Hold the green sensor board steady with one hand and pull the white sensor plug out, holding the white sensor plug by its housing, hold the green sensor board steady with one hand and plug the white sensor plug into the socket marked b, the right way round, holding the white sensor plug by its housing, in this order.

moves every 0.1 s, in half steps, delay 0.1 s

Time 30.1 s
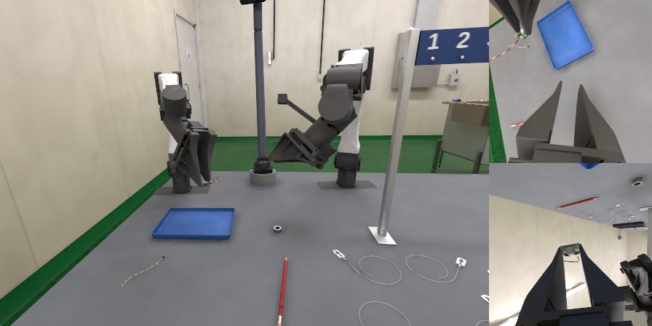C517 R470559384555557439570509571024 L511545400434575507553539575024

R496520470528536504500 L510502515496502495500
R498520471527536506500
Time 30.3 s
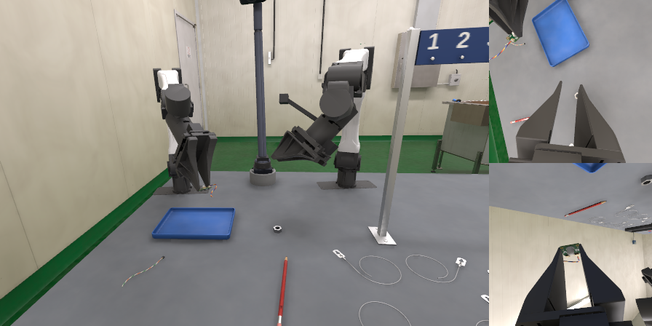C517 R470561382547564439577504564024 L513545402436577506554540574024

R500520472527536506500
R503520470527538506500
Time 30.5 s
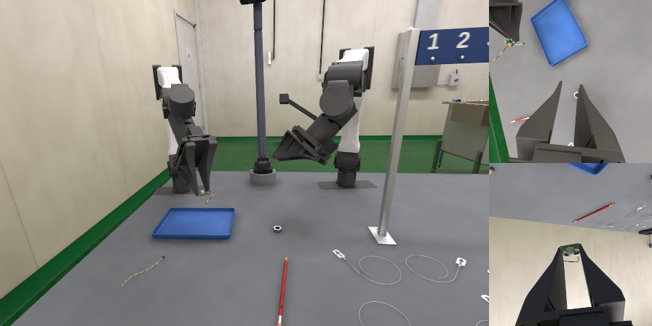C517 R469562379540569440583500555024 L513545402437577505555540573024

R504524468528538504500
R510528466527538506500
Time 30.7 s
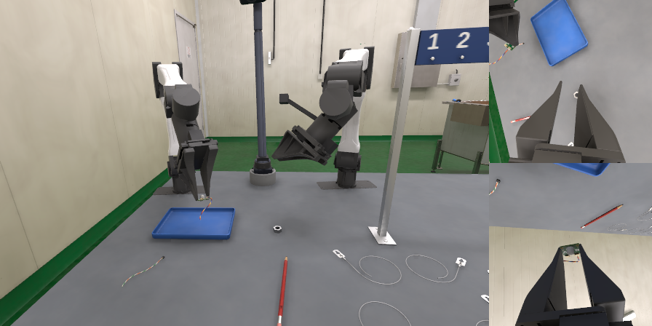C517 R469564377532575442589498546024 L513545402437577505555540573024

R511530465527538506500
R516536463527538506500
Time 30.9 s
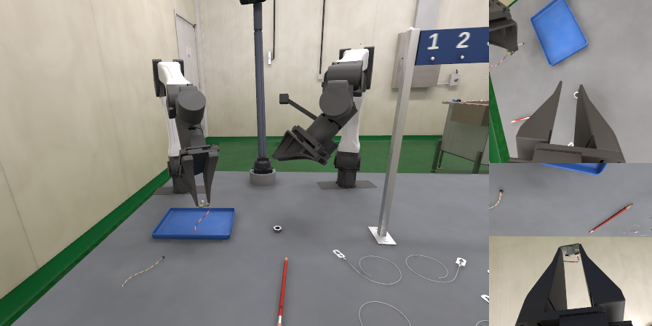C517 R470566374524580445594496535024 L513545402437577505555540573024

R518542460525540505500
R523552460524540507500
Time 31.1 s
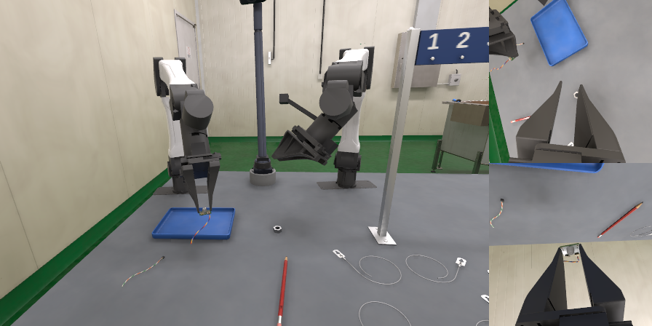C517 R471569371517584449597496524024 L513545402437577505555540573024

R525562459524540507500
R528574463523536508500
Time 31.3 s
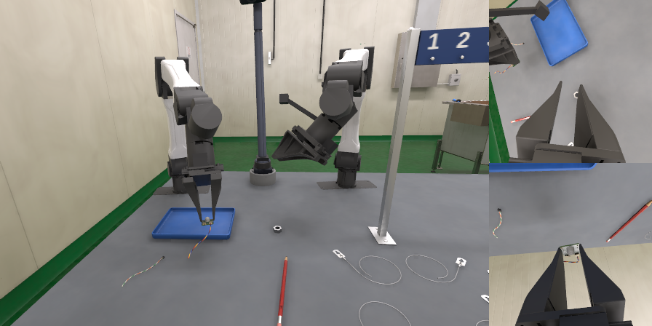C517 R472573368509588453599496512024 L513545402437577505555540573024

R529584468519532506500
R524578479513522505500
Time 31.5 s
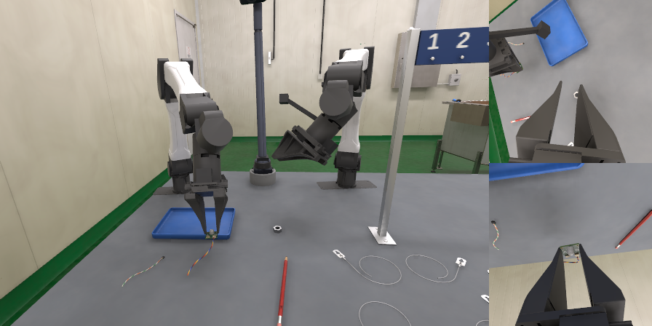C517 R475578364502591459600498500024 L513545402437577505555540573024

R516566488
R509546492
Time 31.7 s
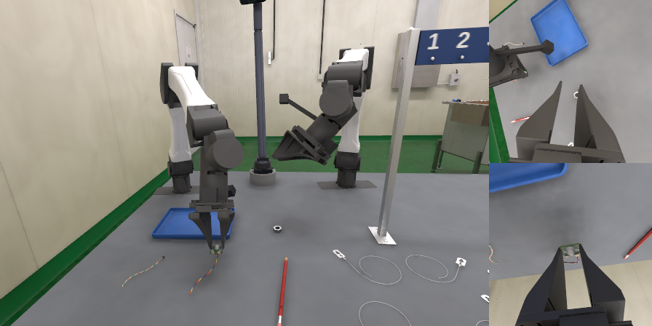C517 R477586362497593464600500492024 L513545402437577505555540573024

R507532492
R505524496
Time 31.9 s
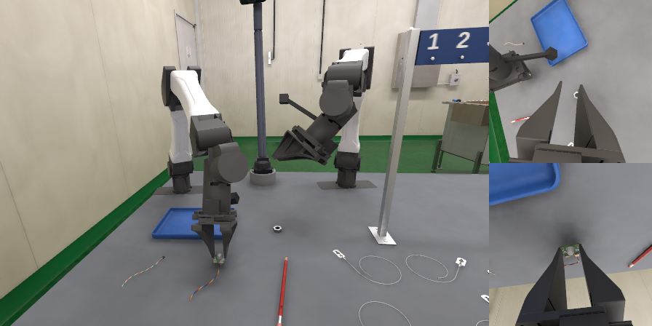C517 R478590362496593465600500491024 L513545402437577505555540573024

R503522499
hold
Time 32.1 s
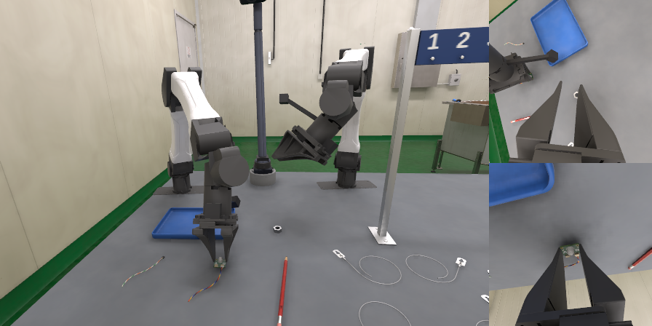C517 R478591361497593464600500491024 L513545402437577506555540573024

hold
hold
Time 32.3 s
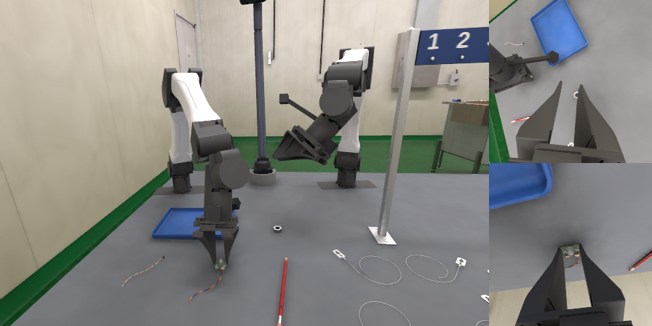C517 R478592361497593464600500491024 L513545402437577505555540573024

R501510503502502501512
hold
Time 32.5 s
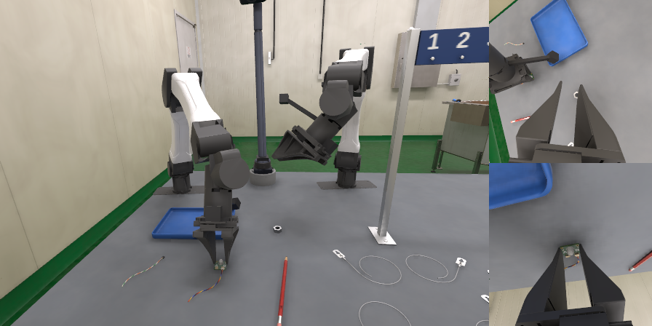C517 R478592361497593464600500491024 L513545402437577505555540573024

hold
hold
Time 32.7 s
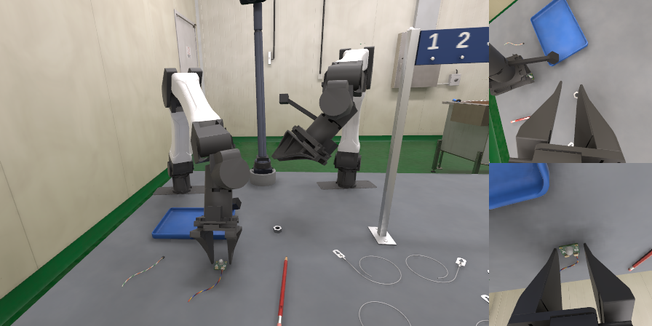C517 R479592361497593464600499490036 L513545402437577505555540573024

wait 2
R500502504501500503504
R497486505
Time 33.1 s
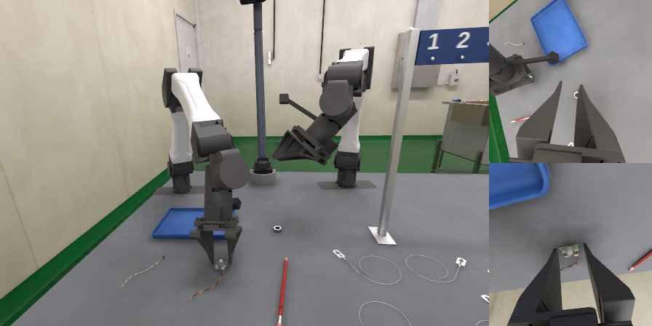C517 R479592361497593464600499490036 L513545402437577505555540573024

R499464511
R502438517
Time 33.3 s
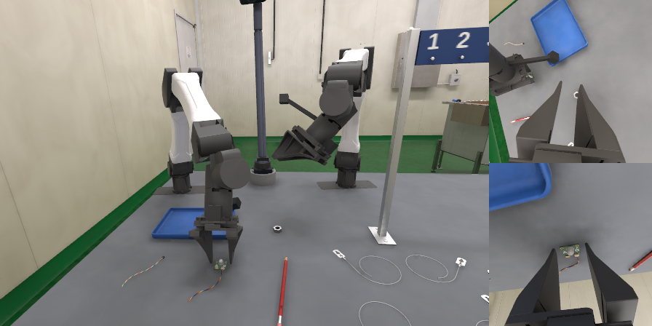C517 R478592361496593465600500490040 L513545402437577506555540573024

R503420523
R504418530
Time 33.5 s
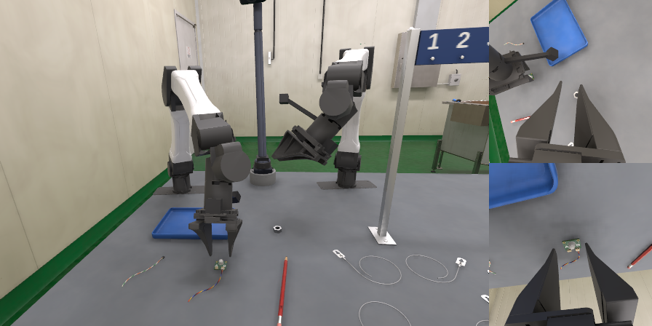C517 R478587363496594465600501490040 L513545402437577506555540573024

R503430531498500499503
R503446527
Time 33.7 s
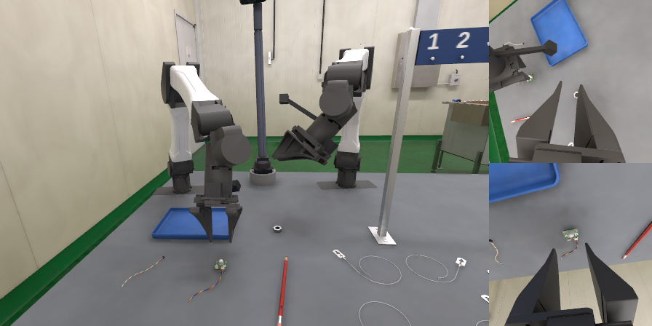C517 R478580366496593465600501491040 L513545402437577506555540573024

R502464517
hold
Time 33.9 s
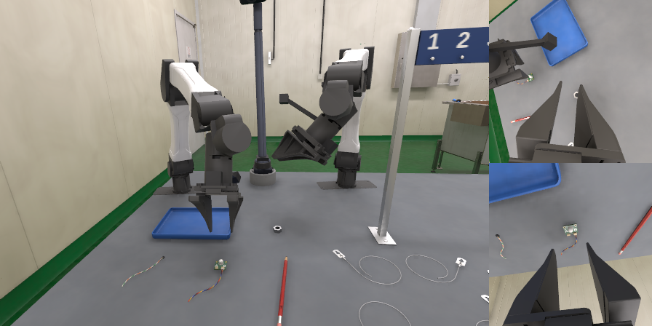C517 R479576368496594465600500491043 L513545402437577506555540573024

hold
hold
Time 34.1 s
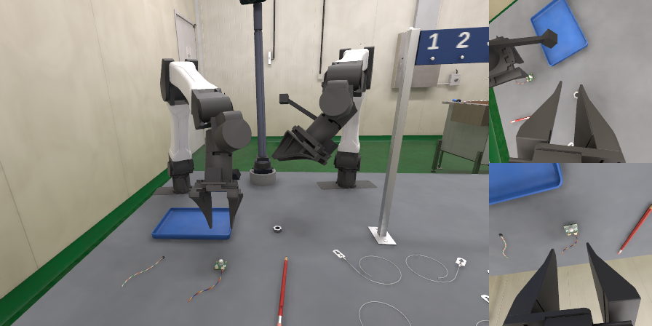C517 R478576369496594465600500491043 L513545402437577506555540573024

hold
hold
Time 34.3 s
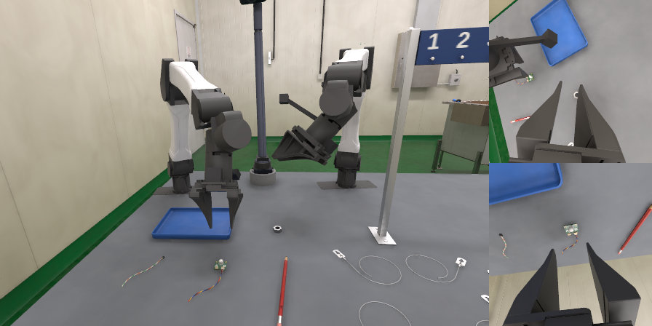C517 R478576369496594465600501491043 L513545402437577506555540573024

hold
hold
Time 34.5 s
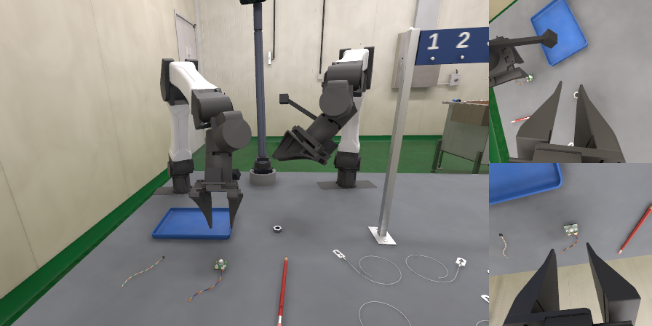C517 R478576369496594465600501491043 L513545402437577506555540573024

hold
hold
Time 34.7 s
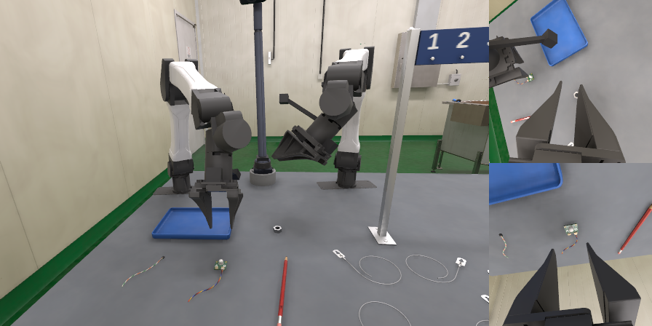C517 R478576369496594465600501491043 L513545402437577506555540573024

done
